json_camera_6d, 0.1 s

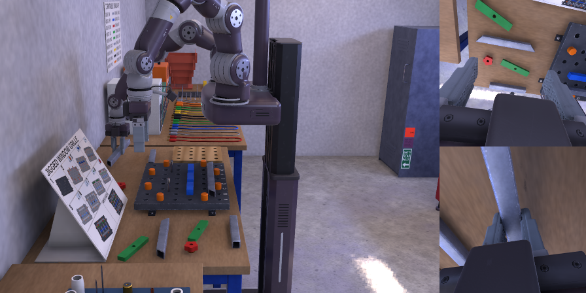R -437 20 2100, -2 95 30, -100 -4 5, 25. L -220 -12 1368, -1 96 29, -4 -29 96, 94. Base. Camera 692, 2 -96 -29
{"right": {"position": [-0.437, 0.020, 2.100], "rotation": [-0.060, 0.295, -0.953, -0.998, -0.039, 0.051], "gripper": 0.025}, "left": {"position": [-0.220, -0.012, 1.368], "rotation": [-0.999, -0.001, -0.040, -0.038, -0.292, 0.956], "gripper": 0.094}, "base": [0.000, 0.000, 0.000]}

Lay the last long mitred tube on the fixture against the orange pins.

{"right": {"position": [-0.419, -0.011, 2.062], "rotation": [-0.314, 0.273, -0.909, -0.949, -0.107, 0.296], "gripper": 0.000}, "left": {"position": [-0.218, -0.011, 1.367], "rotation": [-0.999, -0.003, -0.041, -0.038, -0.292, 0.956], "gripper": 0.094}, "base": [0.000, 0.000, 0.000]}
